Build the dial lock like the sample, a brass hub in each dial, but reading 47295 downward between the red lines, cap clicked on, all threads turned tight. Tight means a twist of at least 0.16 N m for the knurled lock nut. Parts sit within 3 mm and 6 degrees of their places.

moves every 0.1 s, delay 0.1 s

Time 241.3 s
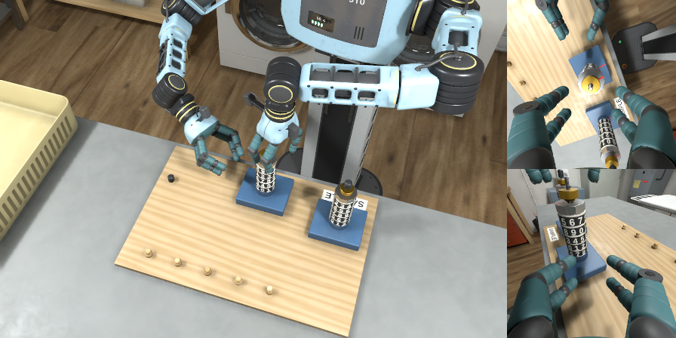C552 R483750447565544438431500428041t519471631i519529631m481530631r481471631e451726558 L514723433496600503566500575069t519543631i519459631m481459631r481540631e591666430

R438500497516497517500 L553476474507484510500t500499500
R440505497515498516500 L557478475507485510500e572501501
R448508498513498515500 L560481477506486509500
R458511498511498512500 L562483478506487509500
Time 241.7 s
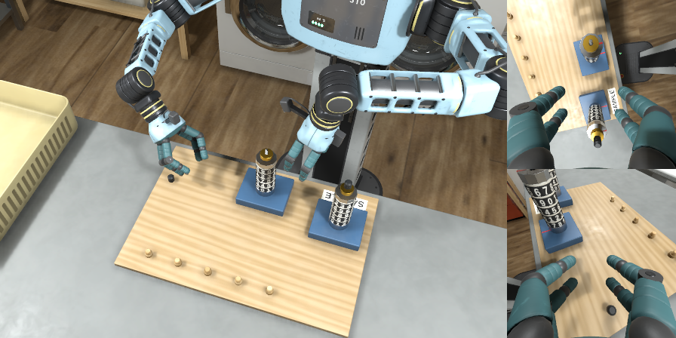C552 R461751445556566450433500425042t519471631i519529631m481529631r481471631e444718550 L532715424482598509551501586072t519544631i519456631m481456631r481544631e614666428

R473512499508499509500 L562485479505488508500
R486512499 L563487480505489507500
R495511500502500503500 L563489480504490506500
R499510501 L563490481503491506500
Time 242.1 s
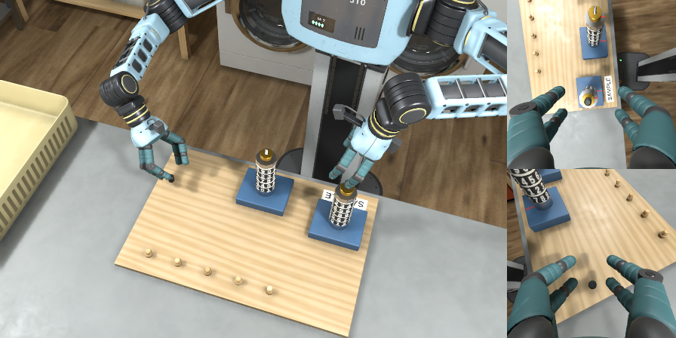C552 R452755444550575457434500424042t519471631i519529631m481529631r481471631e442717543 L553710417470595511538501592072t519544631i519456631m481456631r481544631e638669434

R500508501 L563490481503493505500
R501506501 L562490481502494504500
R501504501 L559492481502495503500
R501503501 L553493482501496502500
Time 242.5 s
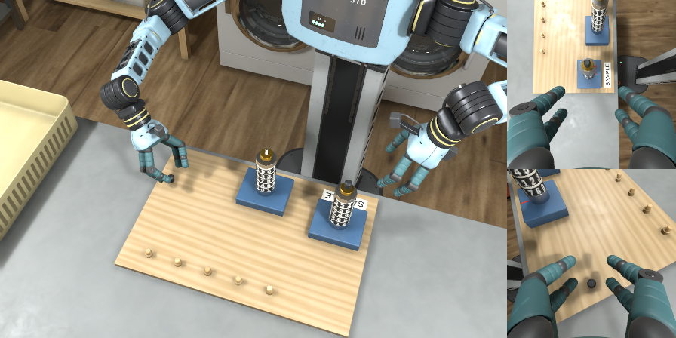C552 R451758445550575457434500425042t519471631i519529631m481529631r481471631e443717543 L574707410463592511530501595072t519544631i519456631m481456631r481544631e655674445

L542495486501497501500
L529496491
L516498495
hold
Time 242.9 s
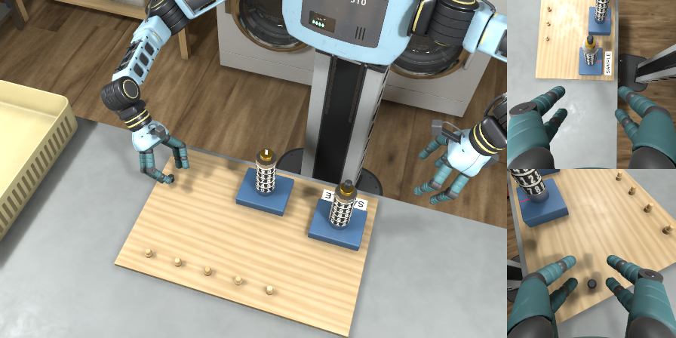C552 R452758445549575457434500424042t519471631i519529631m481529631r481471631e443718543 L588705406460591511527500596072t519544631i519456631m481456631r481544631e661677452

hold
L500500501500500500500
hold
R500500501t500505500i500495500m500495500r500505500
R500502501
R500505501t500505500i500495500m500495500r500505500
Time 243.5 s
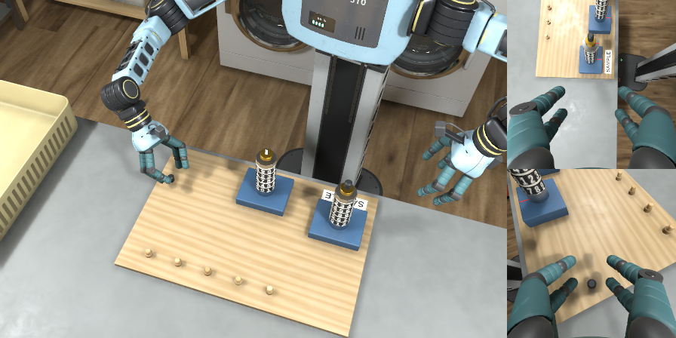C552 R452758445549575457434500425040t519472631i519528631m481529631r481472631e443718543 L588705405461591511527500596072t519544631i519456631m481456631r481544631e662677452

R500510501t500505500i500495500m500495500r500505500
R499512501t500505500i500495500m500495500r500505500
R499512501t500505500i500495500m500495500r500505500
R500509501t500505500i500495500m500495500r500505500
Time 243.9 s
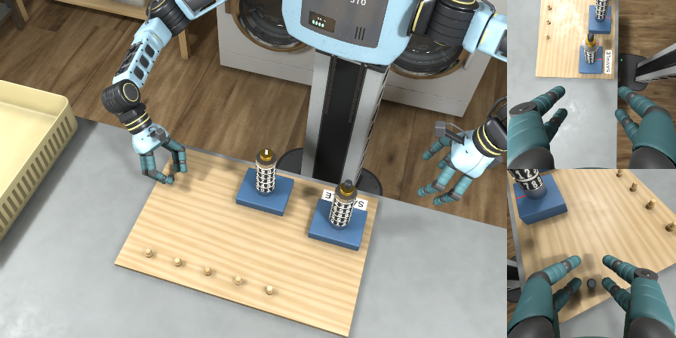C552 R451761444550575457434500424027t519479631i519522631m481522631r481478631e443719542 L588705405461591511527500596072t519544631i519456631m481456631r481544631e662677452

Rt500505500i500495500m500495500r500505500
Rt500505500i500495500m500495500r500505500
Rt500505500i500495500m500495500r500505500
R500500501t500505500i500495500m500495500r500505500
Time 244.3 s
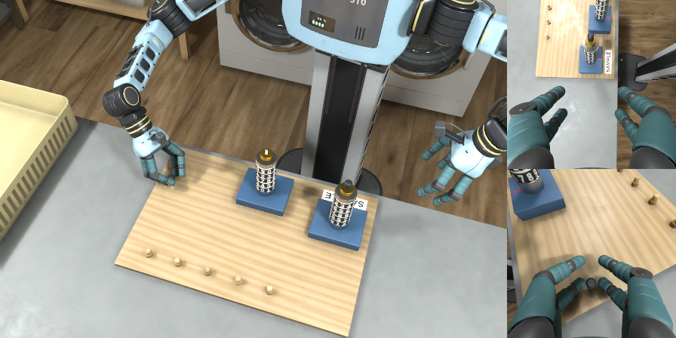C552 R451764444550575457434500424016t519485631i519517631m481517631r481483631e444719542 L588705405461591511527500596072t519544631i519456631m481456631r481544631e662677452

Rt500505500i500495500m500495500r500505500
Rt500505500i500495500m500501500r500499500
Rt500505500i500495500m500501499
R500499501t500505500i500495500r500500499
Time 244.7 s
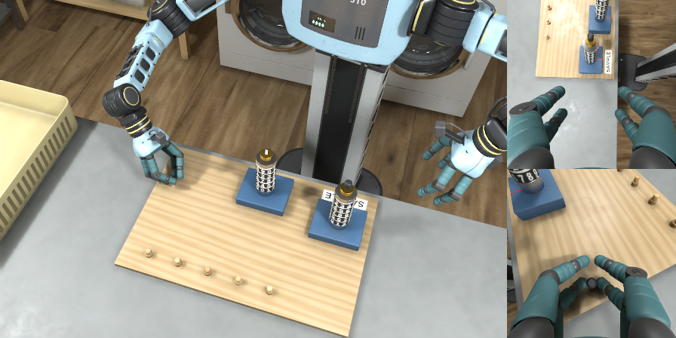C552 R451764444549575457434500425004t519491631i519511631m481515632r481485632e444719542 L589705405461591511527500596072t519544631i519456631m481456631r481544631e662677452

R501495501i500495500
R502488501t500501499i500497499m500496499r500504499
R507478500t500504497i500493496m500491497r500509497
R514469499t500502498i500496497m500494498r500506498
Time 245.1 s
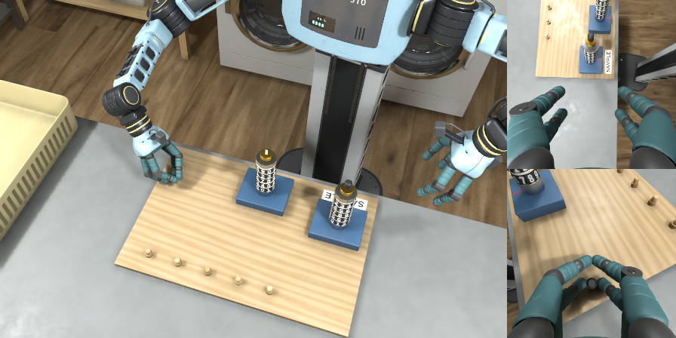C552 R451762444549575457434500425000t519494631i519508632m481516631r481485631e444719542 L588705405461591511527500596072t519544631i519456631m481456631r481544631e662677452

R526460497t500502499m500495499
R537454496
R545451495
R549452495
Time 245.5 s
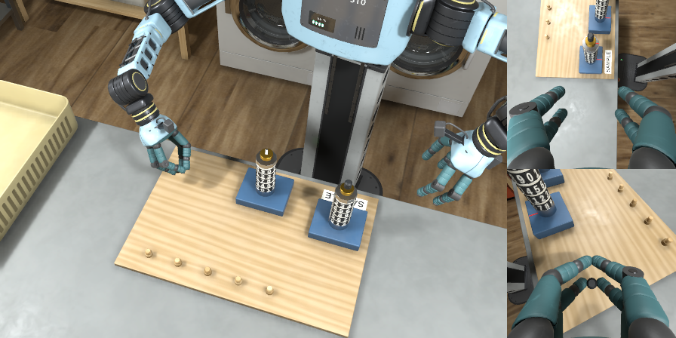C552 R459750443549576457434500425000t519494630i519507630m481515631r481486631e442716543 L588705405461591511527500596072t519544631i519456631m481456631r481544631e662677452

R551453495
R552455495
R553456494
R554457494
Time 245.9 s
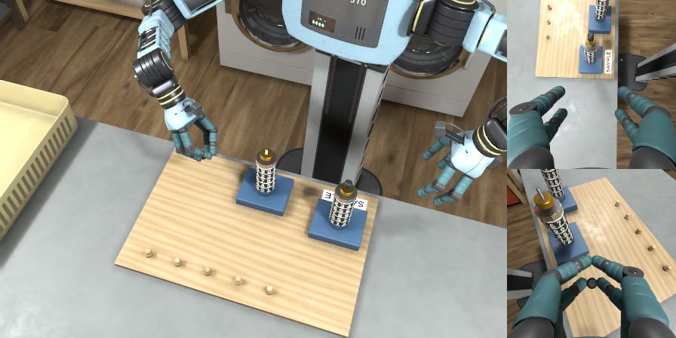C552 R476734442549576457434500425000t519494630i519507630m481515631r481486631e442715538 L588705405461591511527500596072t519544631i519456631m481456631r481544631e662677452

R556460493
R557464492
R555472490
R550480489
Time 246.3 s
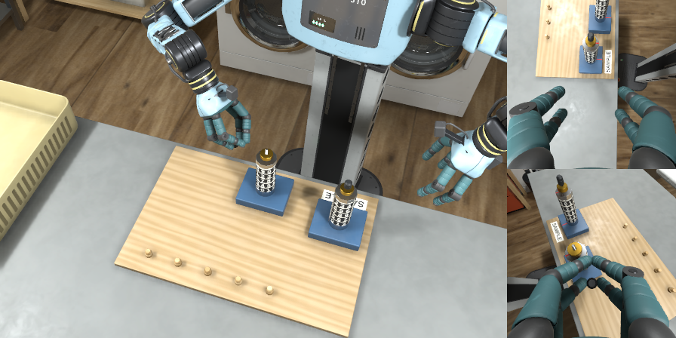C552 R495720439549576457434500425000t519494630i519507630m481515631r481486631e444714526 L589705405461591511527500596072t519544631i519456631m481456631r481544631e662677452

R537490491
R522498494
R509503498e502500496
R502505500
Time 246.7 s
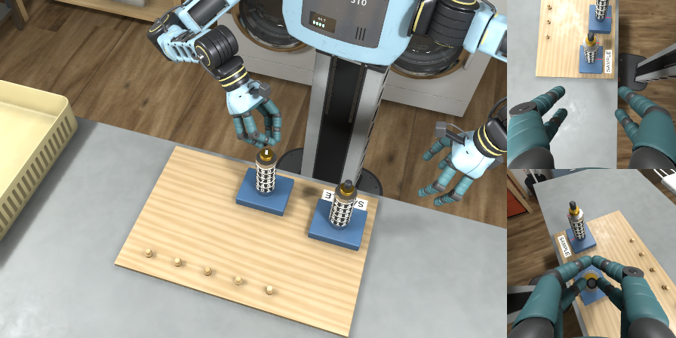C552 R510715436549576457434500425000t519494630i519507630m481515631r481486631e449714515 L589705405461591511527500596072t519544631i519456631m481456631r481544631e662677452

R500504501
R500504501
hold
R499502502
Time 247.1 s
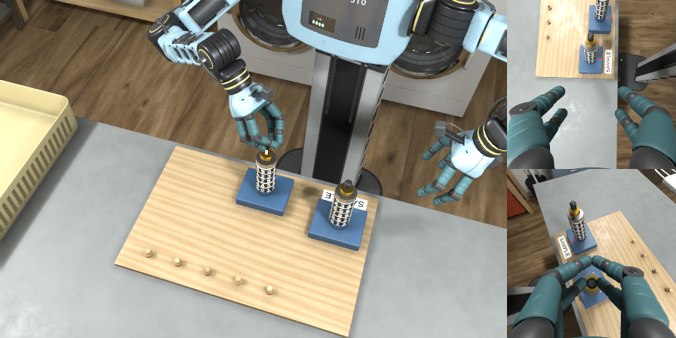C552 R511717435549576457434500424000t519494630i519507630m481515631r481486631e448714515 L589705405461591511527500596072t519544631i519456631m481456631r481544631e662677452

R499501502
hold
hold
hold
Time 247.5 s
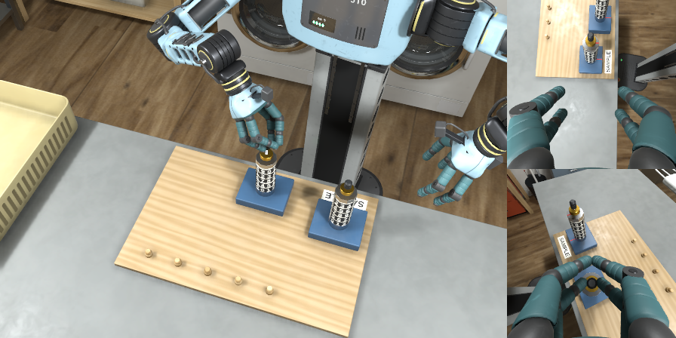C552 R510718435549576457434500424000t519494630i519507630m481515631r481486631e448714516 L589705405461591511527500596072t519544631i519456631m481456631r481544631e662677452

hold
hold
R499499502
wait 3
R499503501
R499507501
R499510502
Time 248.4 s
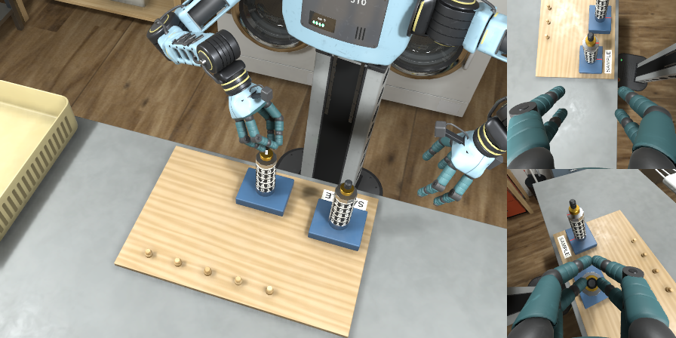C552 R510718435549576457434500424000t519494630i519507630m481515631r481486631e448714516 L589705405461591511527500596072t519544631i519456631m481456631r481544631e662677452

R500510502
R500507502
hold
hold
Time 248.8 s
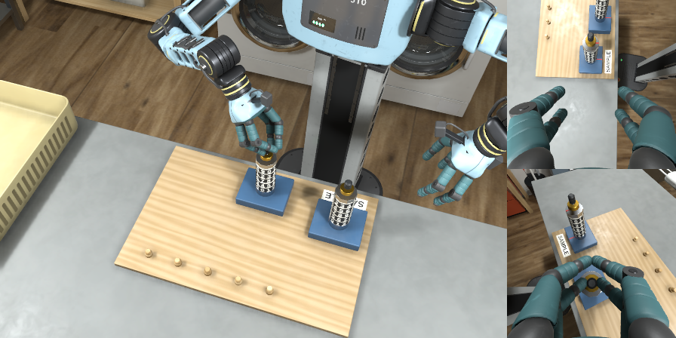C552 R510721436550575457434500424000t519494630i519507630m481515631r481486631e448716517 L589705405461591511527500596072t519544631i519456631m481456631r481544631e662677452

hold
hold
Rt500501500i500498499m500496499r500504499
Rt500495500i500504500m500500499r500499499
Rt500487501i500512501m500505500r500494500
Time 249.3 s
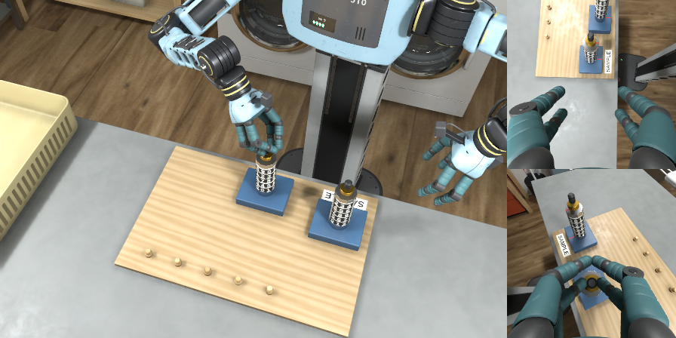C552 R510721436549576457434500424000t519494631i519507630m481515631r481486631e448716518 L589705405461591511527500596072t519544631i519456631m481456631r481544631e662677452

R499499501t500485500i500514501m500507500r500492500
R499495501m500507500
R500490501m500504500
R500487502t500498500
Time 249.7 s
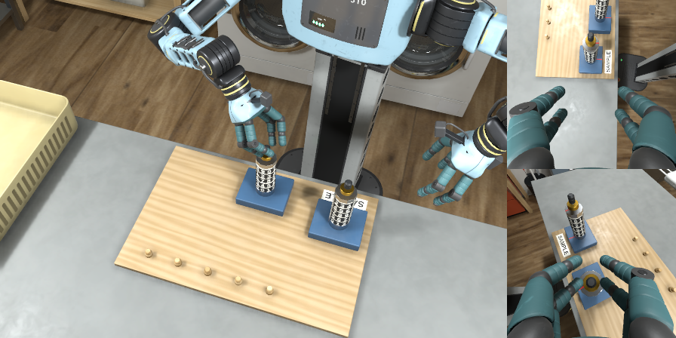C552 R510721435549576457434500425025t519479631i519520631m481521631r481479631e448716517 L589705405461591511527500596072t519544631i519456631m481456631r481544631e662677452

R500487502
R500490502
R500495501
hold
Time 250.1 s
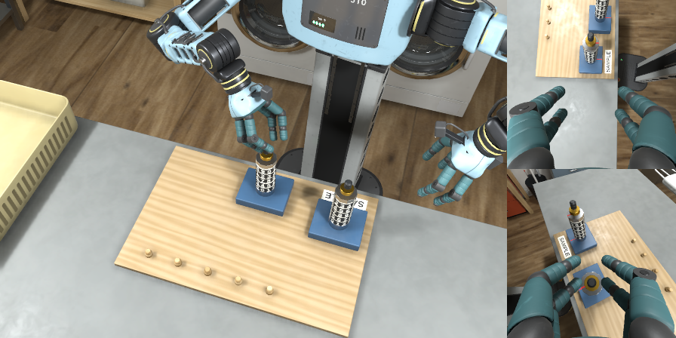C552 R510717436549576457434500424027t519478631i519522631m481522631r481478631e448714516 L589705405461591511527500596072t519544631i519456631m481456631r481544631e662677452

hold
hold
Rt500504500i500494500m500495500r500505500
hold
R500499502500499500500t500504500i500494500m500495500
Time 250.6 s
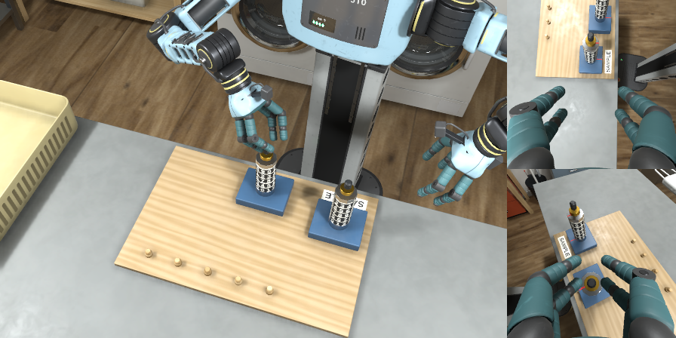C552 R510717435549576457434500424024t519480631i519520631m481520631r481480631e448714515 L589705405461591511527500596072t519544631i519456631m481456631r481544631e662677452

Rt500504500i500494500m500495500r500505500
Rt500504500i500494500m500495500r500505500
R499500501t500504500i500494500m500495500
R499502501t500504500i500494500m500495500r500505500
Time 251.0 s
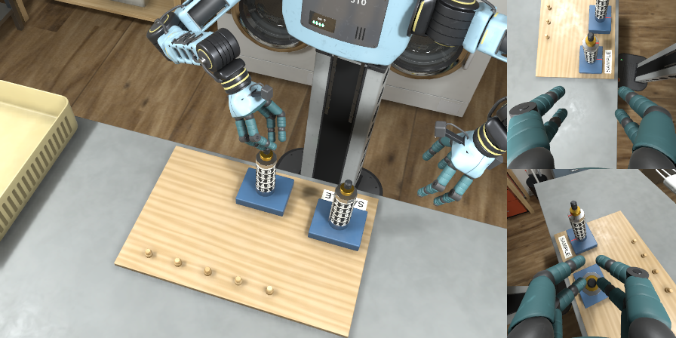C552 R510717436550576458435500424012t519485631i519513631m481514631r481485631e448714515 L589705405461591511527500596072t519544631i519456631m481456631r481544631e662677452

R499504501500501500500t500504500i500494500m500495500r500505500
R500506502t500504500i500494500m500495500
R500507502t500504500m500495500r500505500
R500508502t500504500m500495500r500505500
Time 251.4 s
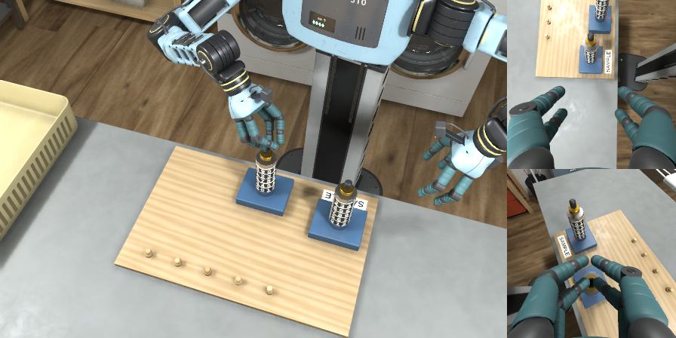C552 R510718435549576457435500424000t519489631i519506631m481509631r481490631e448714516 L589705405461591511527500596072t519544631i519456631m481456631r481544631e662677452

R500508501t500504500m500500499r500499500
R500509501t500505500m500500499r500499500
R500511501t500503498i500492496m500493497r500507497
Rt500502498i500493496r500506498
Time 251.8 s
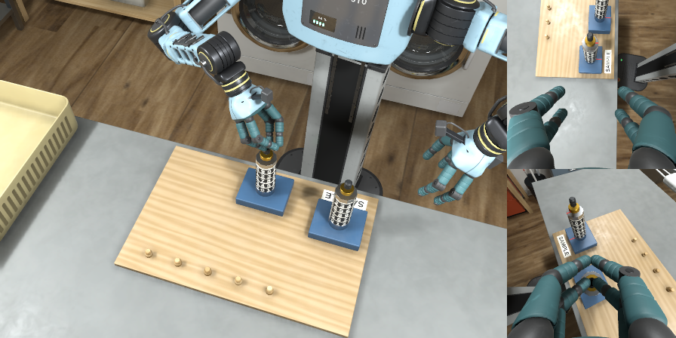C552 R510719436549575457434499425000t519493631i519506632m481509631r481491631e448715517 L589705406461591511527500596072t519544631i519456631m481456631r481544631e662677452

R499509501i500493497
Rt500502499
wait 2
R500502501t500500499i500498498m500496499r500503499
R499494501t500490501i500511501m500507501r500492501
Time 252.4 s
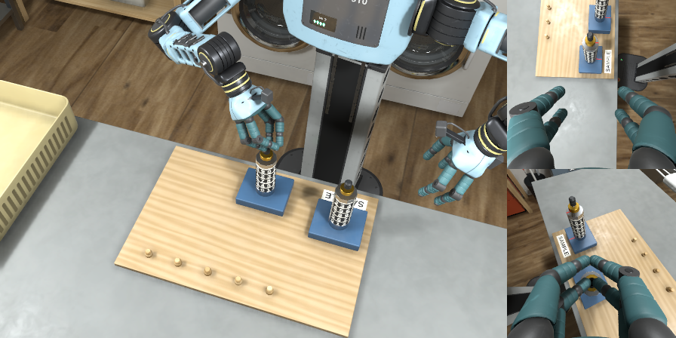C552 R510719436549576457434499424000t519492631i519504631m481509630r481491630e448715517 L589705406460591511527500596072t519544631i519456631m481456631r481544631e662677452

R493481504t500479501i500524501m500519501r500480501
R485467509t500477500i500527500m500523500r500477500
R472465520t500484500i500521499r500482500
R460471528
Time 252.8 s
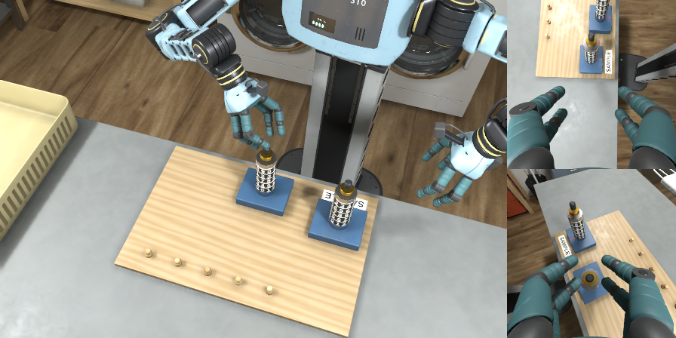C552 R507712437549576457434500425038t519471631i519525632m481526631r481474631e447713516 L588705405461591511527500596072t519544631i519456631m481456631r481544631e662677452

R451481534t500498500
R446487536m500502500 L499499502
R445491537
R446494537
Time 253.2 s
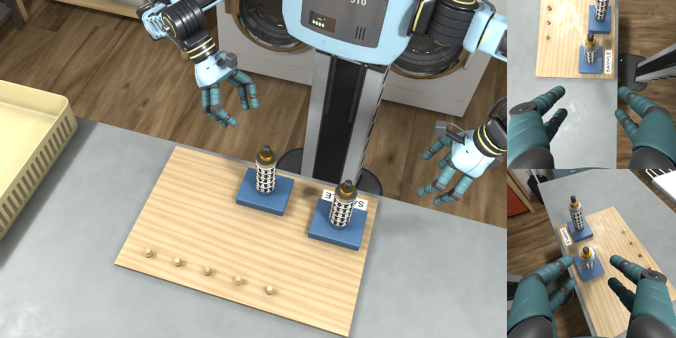C552 R490706448549575457434500425050t519467631i519533631m481533631r481468631e441709527 L589705405461591511527500596072t519544631i519456631m481456631r481544631e662677452

R448495536
R452496533
R462497525
R474499518
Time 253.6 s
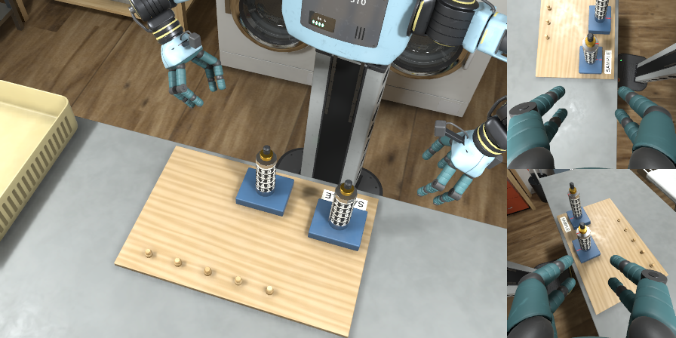C552 R473704459550575457434500425050t519467631i519533631m481533631r481468631e436704545 L588705406461591511527500596072t519544631i519456631m481456631r481544631e662677452

R486500510
hold
hold
hold
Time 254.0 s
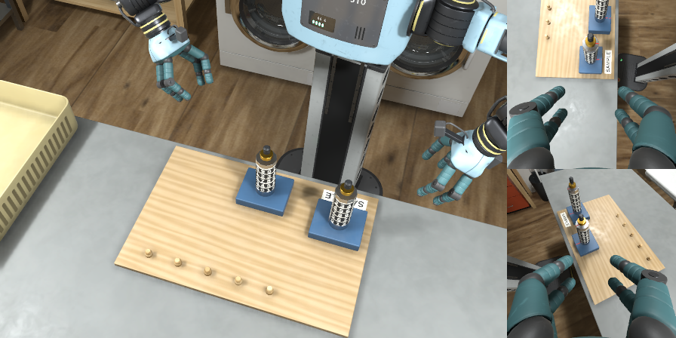C552 R468704462550575457434500424050t519467631i519533631m481533631r481468631e436702551 L588705406461591511527500596072t519544631i519456631m481456631r481544631e662677452

hold
hold
hold
hold
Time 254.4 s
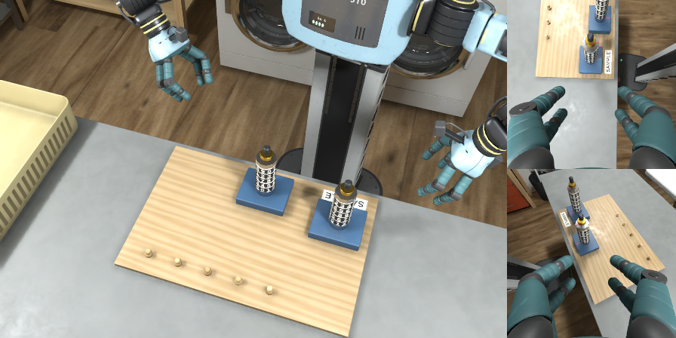C552 R468704462549576457434500424050t519467631i519533631m481533631r481468631e436702551 L588705406461591511527500596072t519544631i519456631m481456631r481544631e662677452

hold
hold
hold
hold
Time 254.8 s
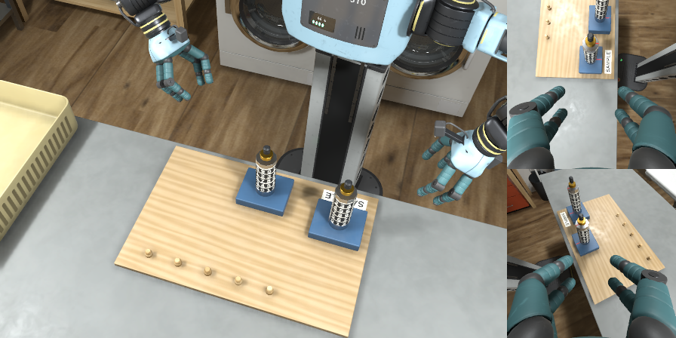C552 R467704462549576457434500424050t519467631i519533631m481533631r481468631e436702551 L588705406461591511527500596072t519544631i519456631m481456631r481544631e662677452

done
